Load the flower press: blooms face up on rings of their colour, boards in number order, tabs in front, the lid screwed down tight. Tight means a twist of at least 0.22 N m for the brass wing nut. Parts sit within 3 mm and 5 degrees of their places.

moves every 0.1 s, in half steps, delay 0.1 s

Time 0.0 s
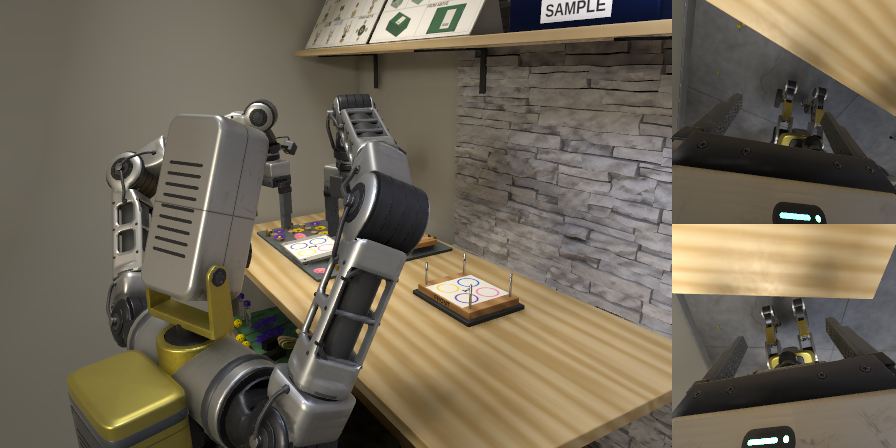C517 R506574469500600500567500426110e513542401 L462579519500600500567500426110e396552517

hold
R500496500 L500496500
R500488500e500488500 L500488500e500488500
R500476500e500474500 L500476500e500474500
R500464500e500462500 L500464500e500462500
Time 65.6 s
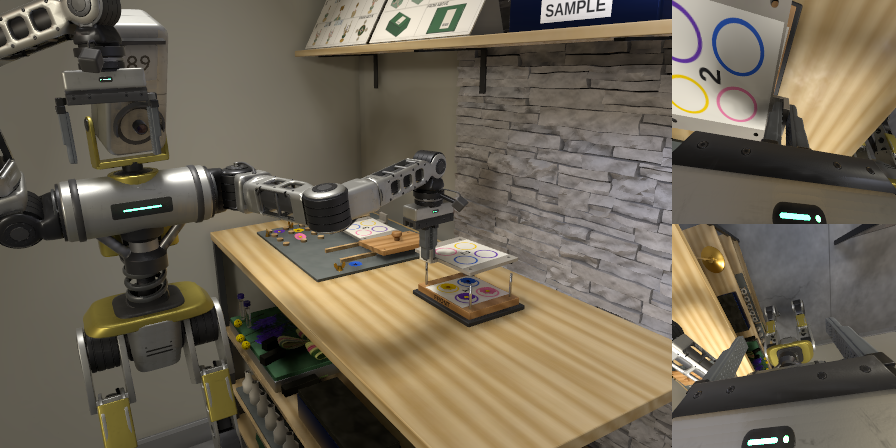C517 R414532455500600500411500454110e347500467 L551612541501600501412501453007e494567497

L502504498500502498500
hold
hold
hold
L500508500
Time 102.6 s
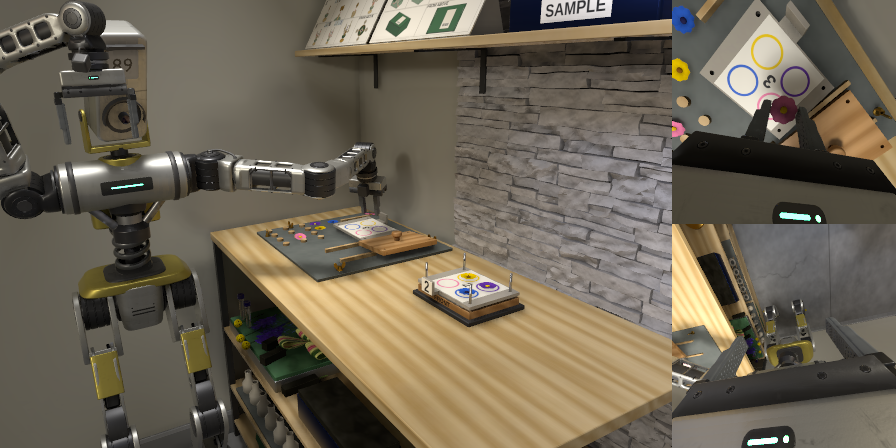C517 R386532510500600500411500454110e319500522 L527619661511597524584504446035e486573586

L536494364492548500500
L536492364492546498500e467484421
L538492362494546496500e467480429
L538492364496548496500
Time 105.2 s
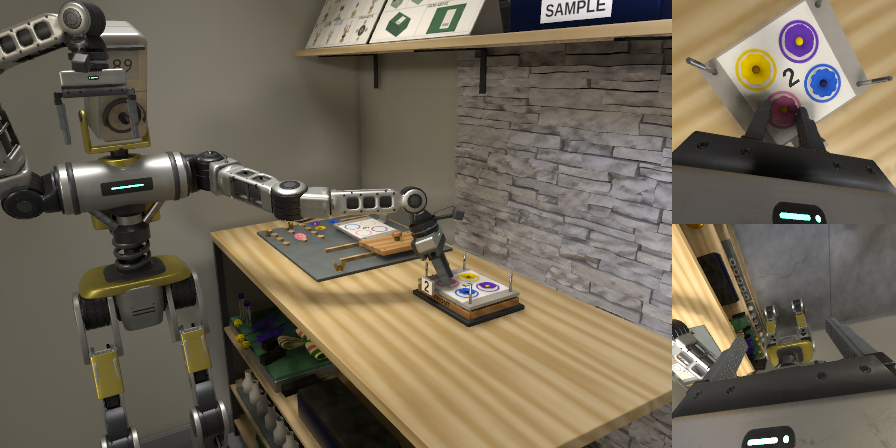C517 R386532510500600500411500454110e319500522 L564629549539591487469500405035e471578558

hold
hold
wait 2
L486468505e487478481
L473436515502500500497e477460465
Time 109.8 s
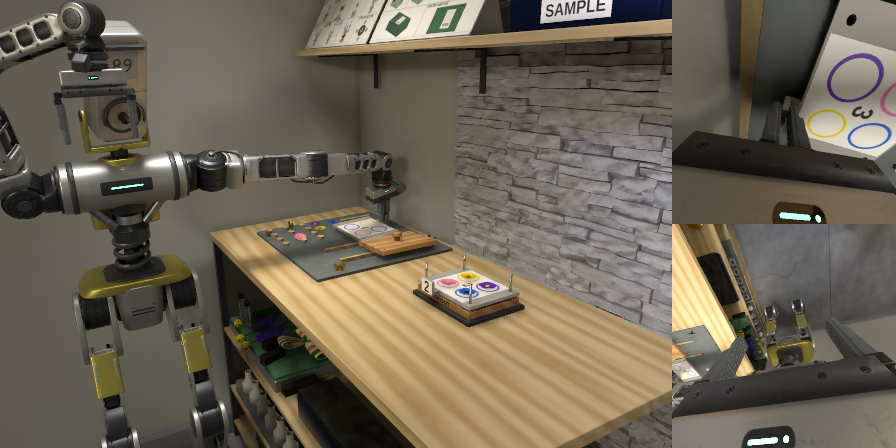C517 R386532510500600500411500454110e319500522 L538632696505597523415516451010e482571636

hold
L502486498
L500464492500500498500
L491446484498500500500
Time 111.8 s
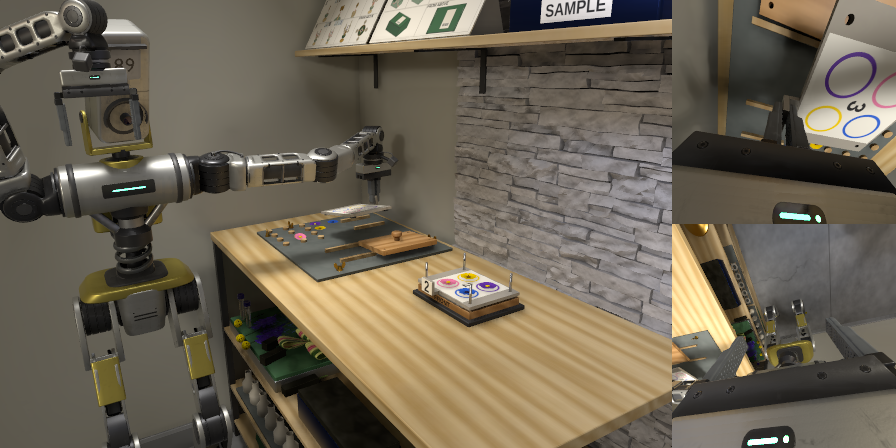C517 R393532497500600499411500454110e325500509 L532612675501600500414501449007e491569616

B556500500
B551500500
B540500500
B526500500
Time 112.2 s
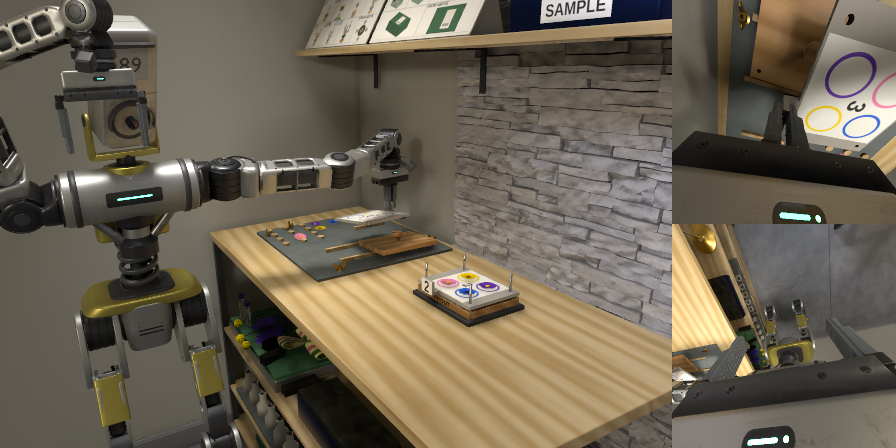C517 R403532477500600500411500454110e335500489 L542612655500600501414501449007e501569596

hold
hold
hold
hold
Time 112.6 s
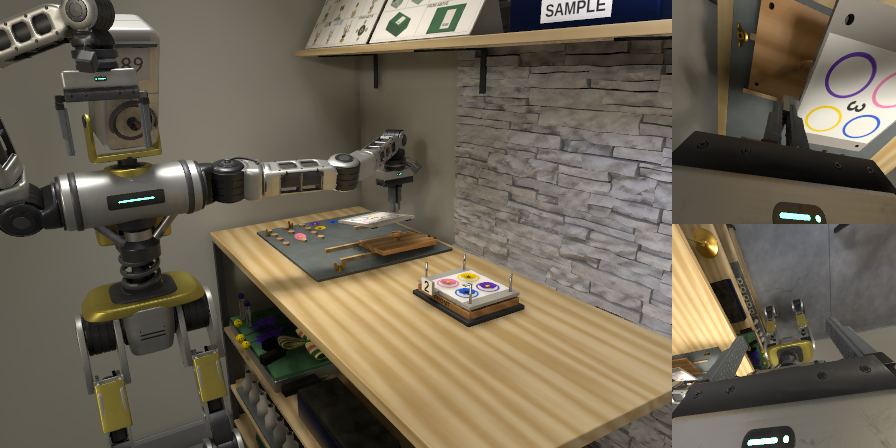C517 R404532476500600500411500454110e336500487 L543612654501600500414501449007e502569594

hold
hold
hold
hold
L500494498
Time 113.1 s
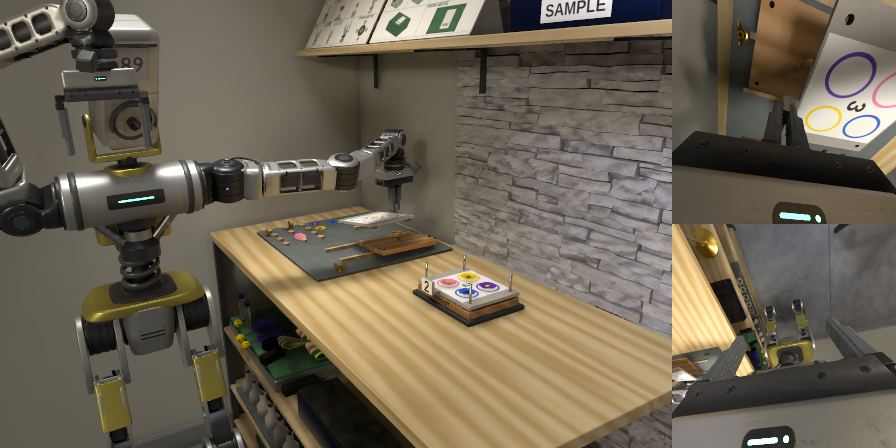C517 R404532476500600500411500454110e336500487 L543612654501600500414501449007e502569594

L500466494500496500500
L500438488498492500500
L501444472498480500500
L504466454498468500500
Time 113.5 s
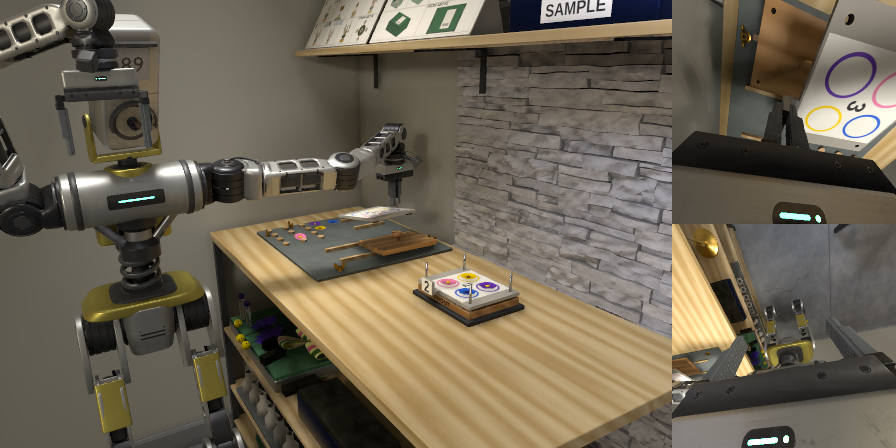C517 R404532476500600500411500454110e336500487 L543604652501600500417501445007e503568594

L508486444498462500500
L506494444498460500500e512504443
L504498446498460500500e512492439
L504500446496460500500e510482440
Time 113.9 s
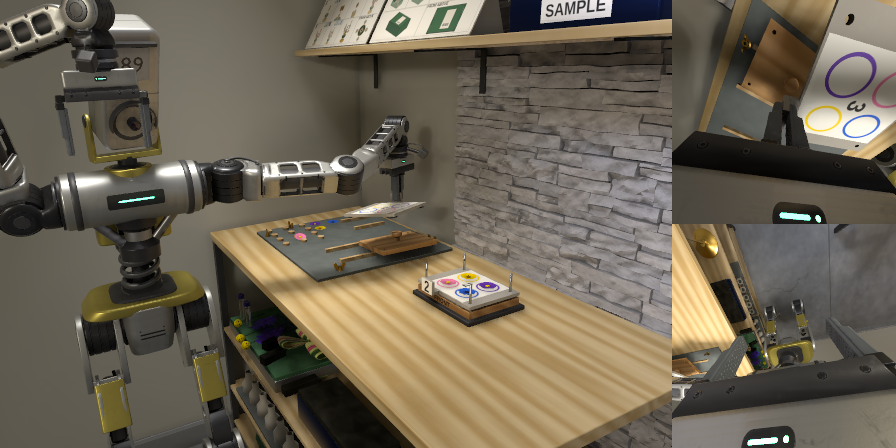C517 R404532476500600500411500454110e336500487 L544601640502600500436501423007e505568582

Re500500500 L506500446496462502500e506476442
L506500446496462502500e500472440
L506498444496462500500e498468440
L504498446496462500500e496468446
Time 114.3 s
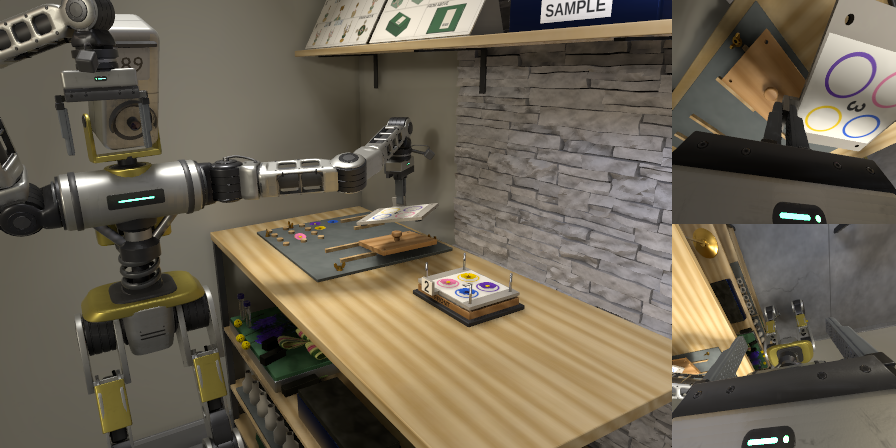C517 R404532476500600500411500454110e336499487 L545601629502600498461499408007e506563569

L506498446496462502500e492480448
L506498446498460502500
L506500446496460500500
L506500444496462500500
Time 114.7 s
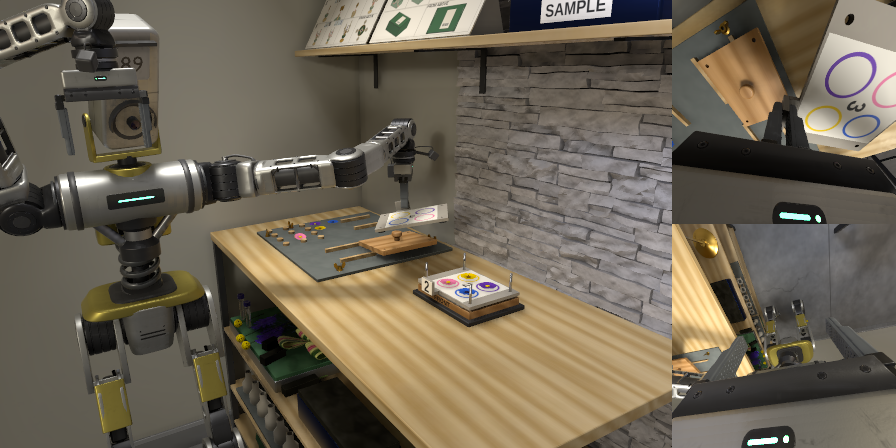C517 R404532476500600500411500454110e336499487 L547601617502600498489498401007e505560559

L506500444496462500500e488492454
L506498446496462500500e486478457
L504498446496462500500e486480459
L504498446496462502500
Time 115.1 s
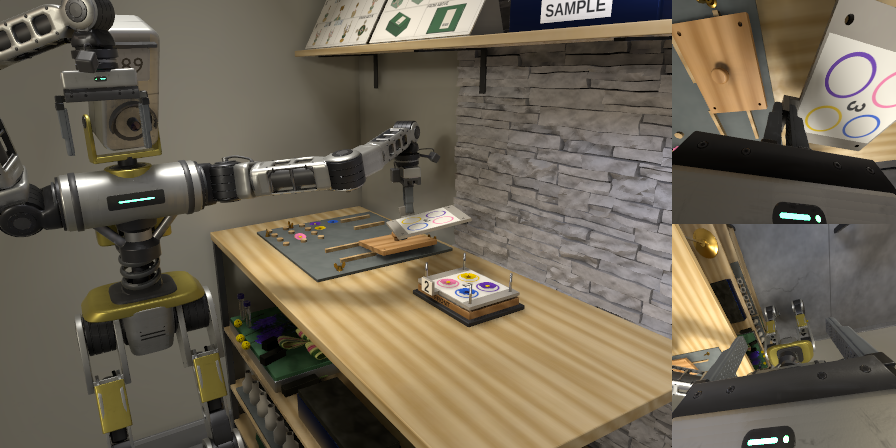C517 R404532476500600500411500454110e336500487 L548601605503600496518496402007e503557549

L506500446496460502500
L508498446496460500500
L506498444496462500500
L504498444496462500500
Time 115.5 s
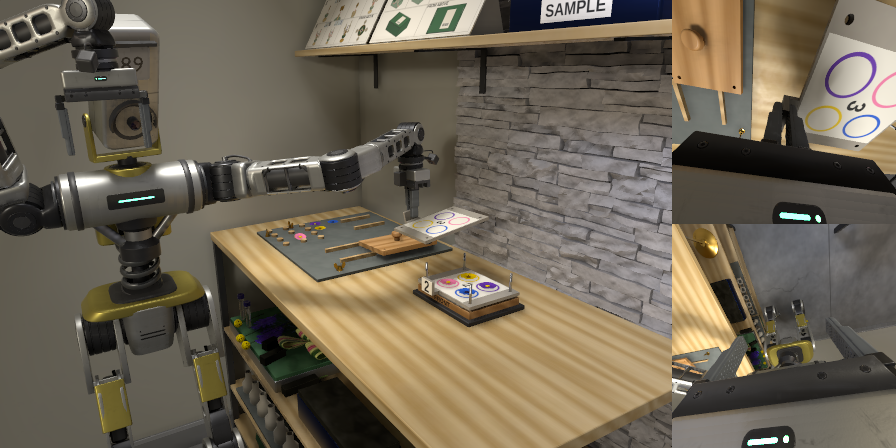C517 R404532476500600500411500454110e336500487 L549601593504600495546494411007e500558542

L506500446496460500500
L506500446496460500500
L506498446496462502500
L506498446496462502500
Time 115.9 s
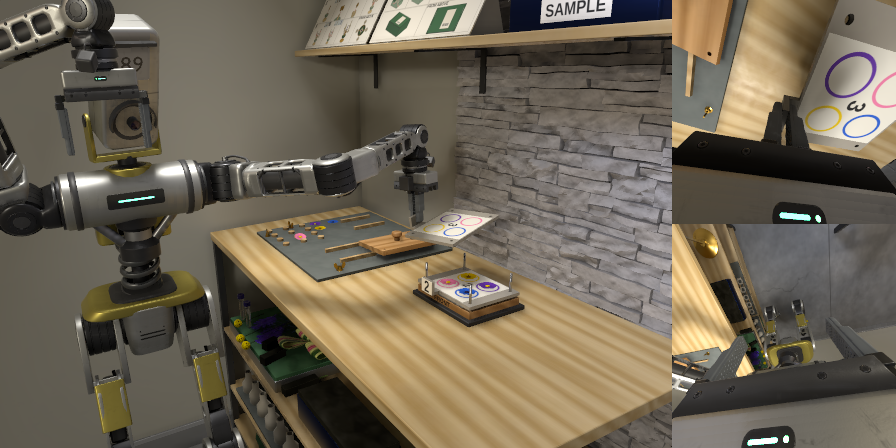C517 R404532476500600500411500454110e336500487 L550601582504600494570493429007e496558535

L506498446496462500500
L506500444496460500500
L506500444496460500500
L506498446496462500500
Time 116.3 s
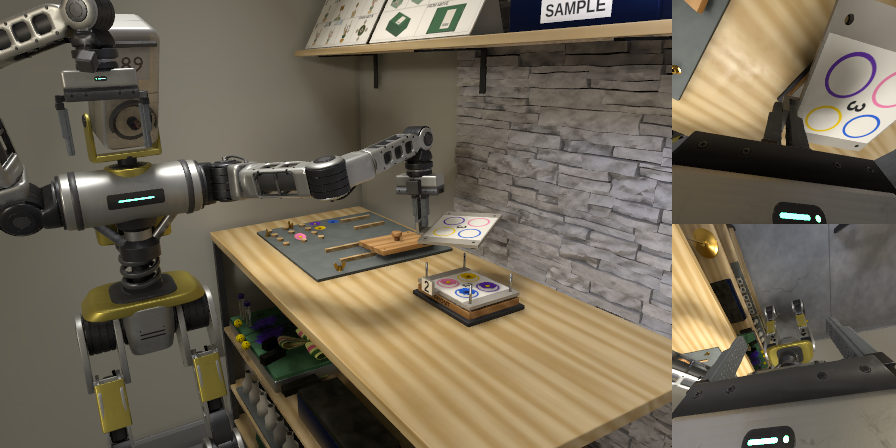C517 R404532476500600500411500454110e336500487 L552601570505600493587492452007e493559529

L506498448496462500500
L506498446496462502500
L506498444494460502500e483492481
L506498446494460500500e483492481
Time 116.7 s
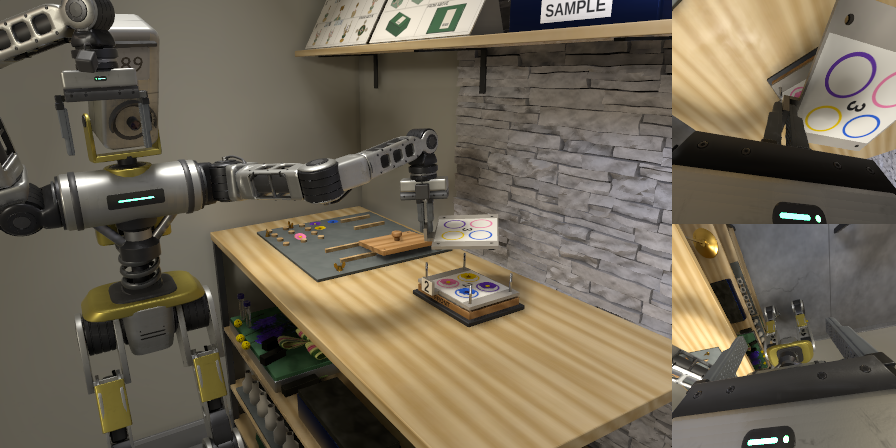C517 R404532476500600500411500454110e336500487 L553601558505600492598493479007e489559524

L506498446496462500500e483496481
L506500446496462502500
L506500444496462502500
L506498446496460502500
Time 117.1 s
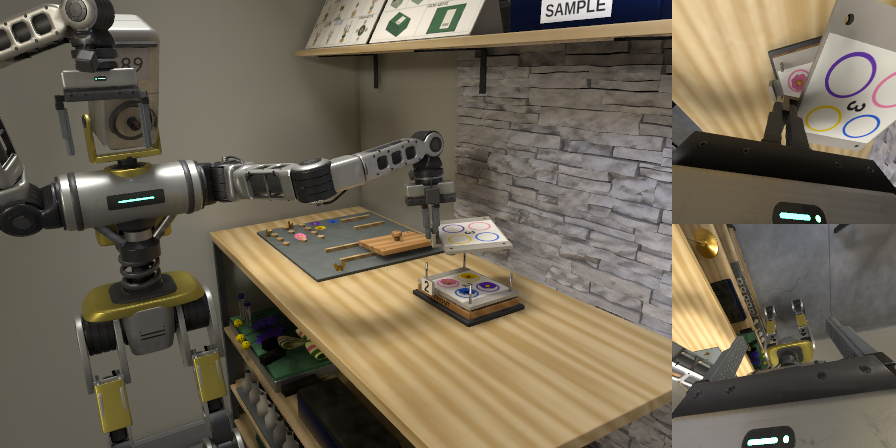C517 R404532476500600500411500454110e336500487 L554601546506599490600495508007e486558520

L506500446496460502500
L506506448496462502500
L506522450496466500500
L508538456498472500500
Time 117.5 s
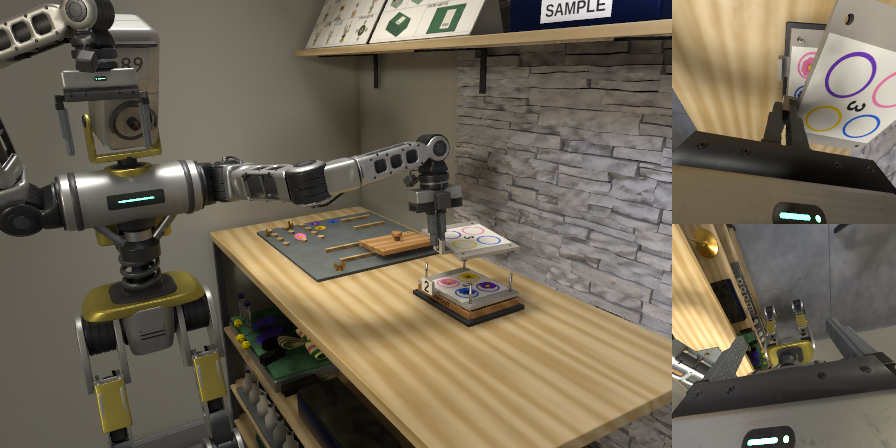C517 R404532476500600500411500454110e336500487 L555602535507599490593498536007e483560518

L507548472498484500500
L505546488500494500500
L502526498
L500508500
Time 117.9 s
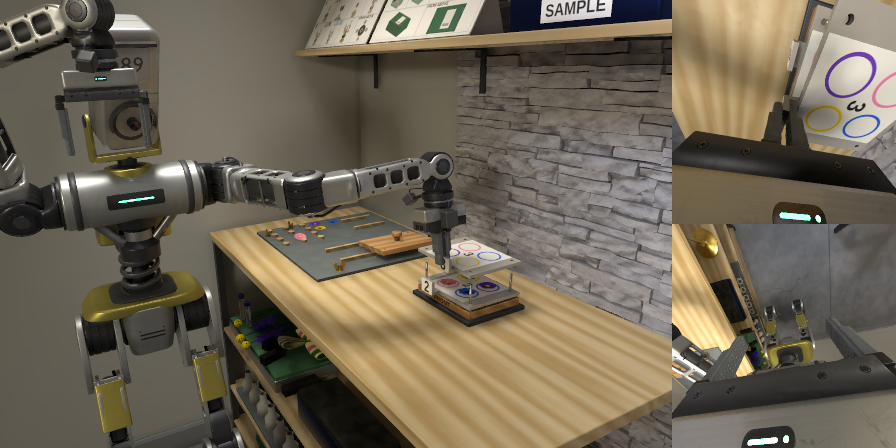C517 R404532476500600500411500454110e336500487 L557612529507599489589499546007e483564517

hold
hold
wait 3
L500496502
hold
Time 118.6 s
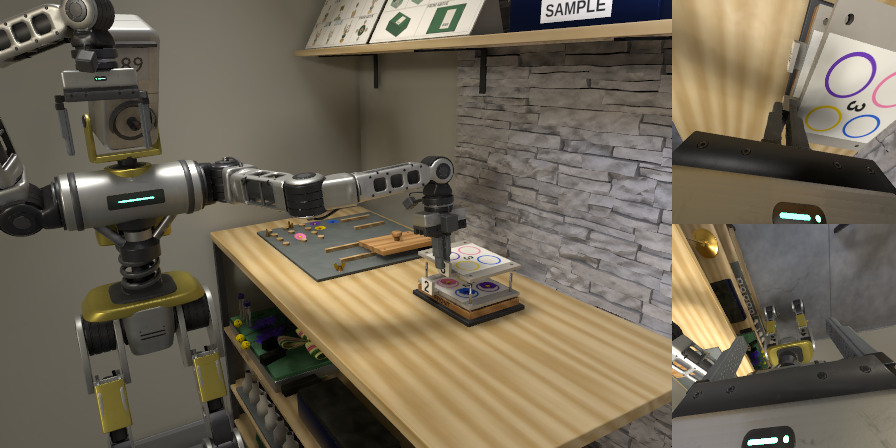C517 R404532476500600500411500454110e336500487 L556612529507599489589498546007e483564517

hold
hold
L500502500498500498500
L500506500494500498500
L500510500
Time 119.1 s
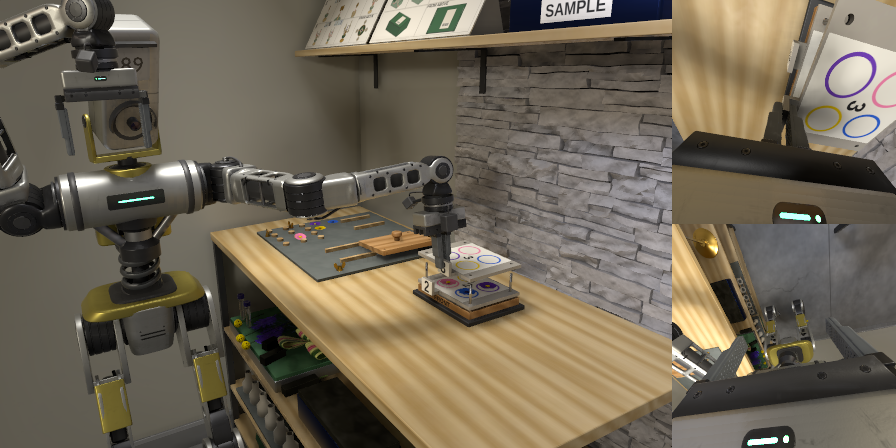C517 R404532476500600500411500454110e336500487 L556613529508599487589499546007e483564517

L500514502498498500500
L500520500
L500524500500500498500
L500530500e498510496
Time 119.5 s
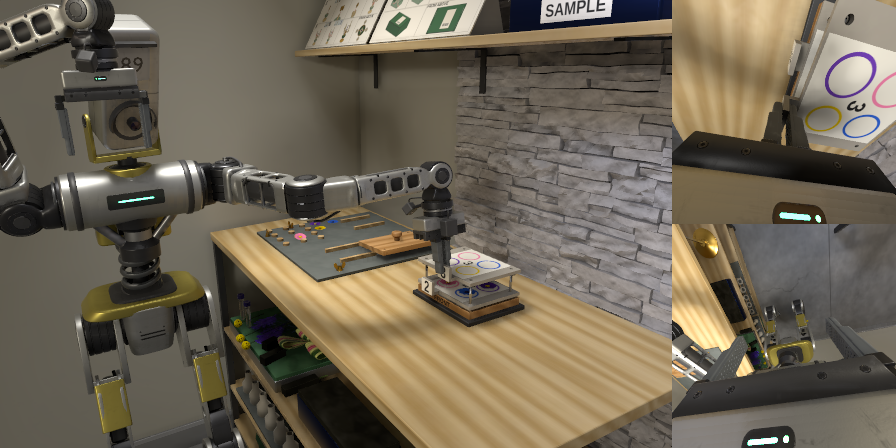C517 R404532476500600500411500454110e336500487 L557617530508599486589499546007e483566517

L500532500
L500520500
hold
hold
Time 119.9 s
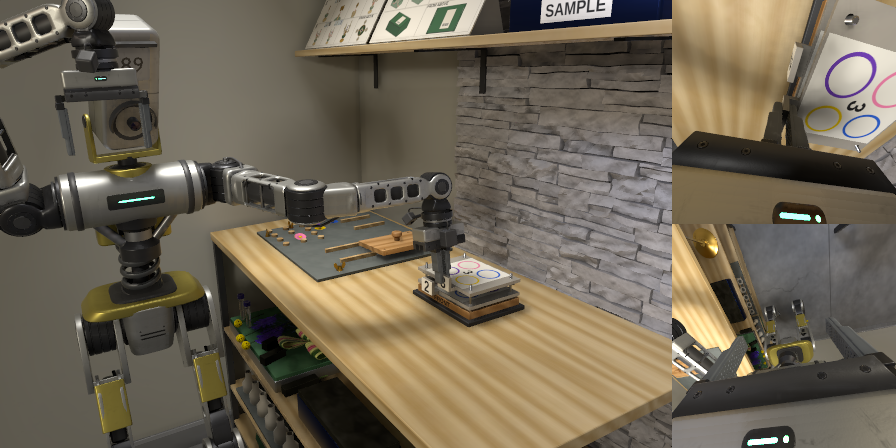C517 R404532476500600500411500454110e336500487 L557621530508599486589499546007e483568517

L500512500
L500522500
L498524500
L500514500500500500500
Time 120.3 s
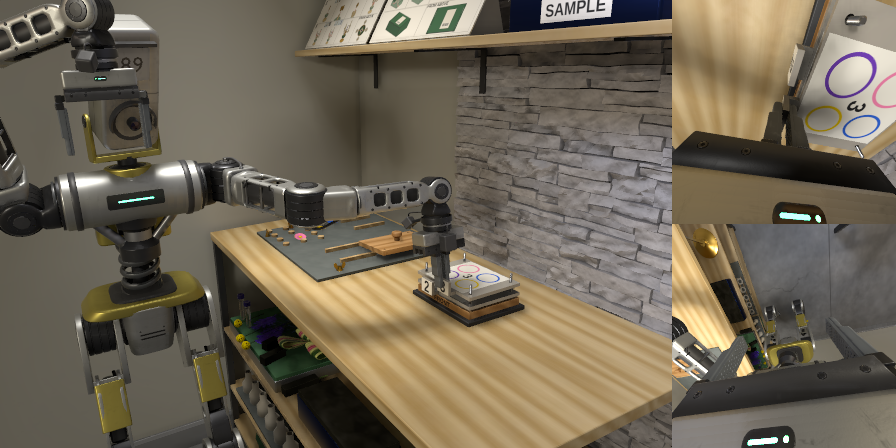C517 R404532476500600500411500454110e336500487 L556625530508599486589499546007e483570517

L500506500
L500502502500500500515
hold
L500500500
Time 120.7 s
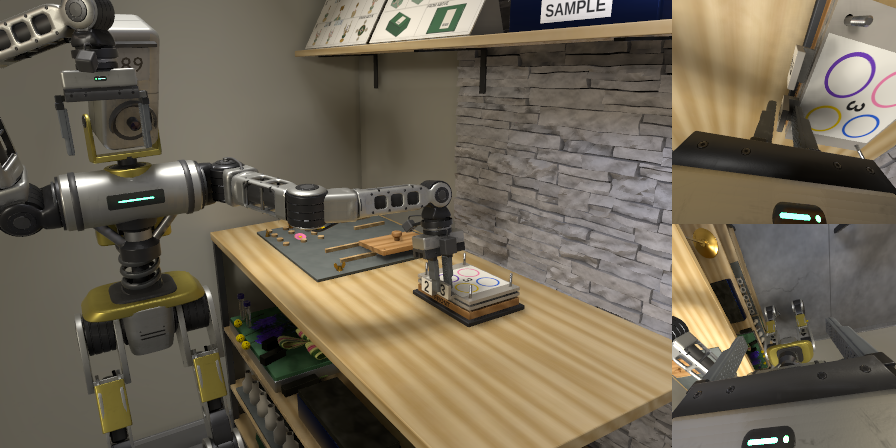C517 R404532476500600500411500454110e336500487 L556626530508599486589500546022e483570517

hold
hold
hold
L494466510
L487436527500498500524
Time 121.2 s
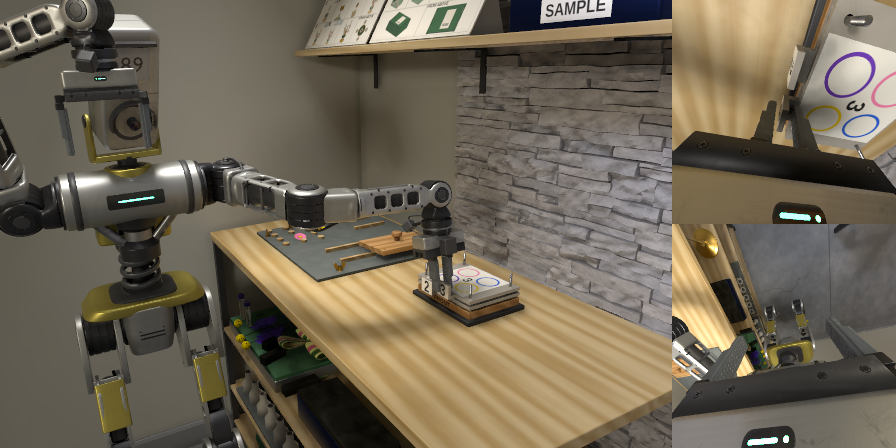C517 R404532476500600500411500454110e336500487 L556624530508599486589500546022e483569517

L471440565500494502500
L452466606502492504500e504480504
L445486626502490504500e510490510
L443494628502490504500e515496515
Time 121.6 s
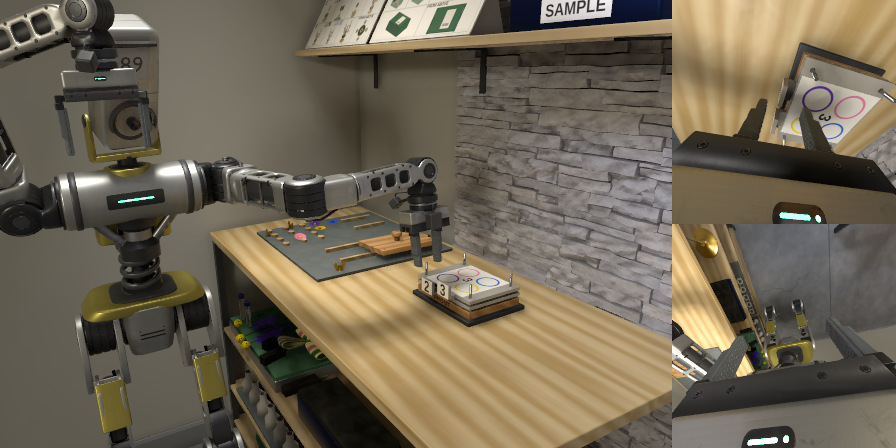C517 R404532476500600500411500454110e336499487 L547614550507599487586500551046e483565517

L441500629504490504500e523502523
L441502631504490504500
L443504630504490504500
L443508630502490504500
